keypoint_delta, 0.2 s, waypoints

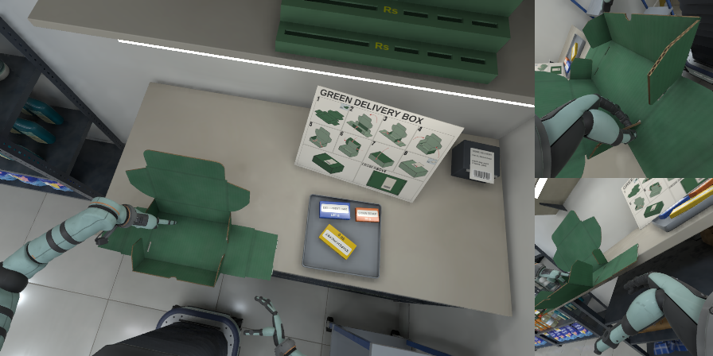R -38 1019 -73, -94 17 28, 31 17 94, 81, tips 13 -10 103, 18 89 104, 4 89 105. L -368 971 206, -23 94 26, -96 -27 11, 35, tips 14 -32 105, 18 -42 100, 4 -117 96. Base. Camera 1861, 1 94 34, 100 -1 0

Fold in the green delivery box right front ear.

R500500501500500500500500499t499501500m500500500 L503515490505496507474492513t501486495i499513492m500500500 B500500500
